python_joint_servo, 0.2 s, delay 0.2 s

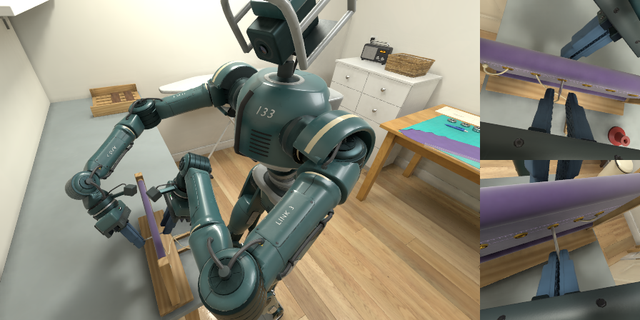R joints 77 18 -93 67 -60 74 -136, 464 9 120, -39 49 -78, 16 87 47, 3. L joints 77 21 -94 123 -133 93 102, 387 16 151, 47 -4 -88, -1 -100 4, 17. Torso joints 440. Base. Camera 413 451 685, -40 -69 -60, -87 48 3
right.servo_j([1.337, 0.314, -1.619, 1.171, -1.043, 1.292, -2.378])
right.gripper.move(0.003)
left.servo_j([1.335, 0.366, -1.647, 2.151, -2.327, 1.625, 1.781])
left.gripper.move(0.017)
torso.move(0.440)
base.move(0.000, 0.000, 0.000)

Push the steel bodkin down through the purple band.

right.servo_j([1.397, 0.428, -1.624, 1.279, -1.118, 1.124, -2.161])
right.gripper.move(0.000)
left.servo_j([1.437, 0.461, -1.545, 2.252, -2.169, 1.533, 1.565])
left.gripper.move(0.026)
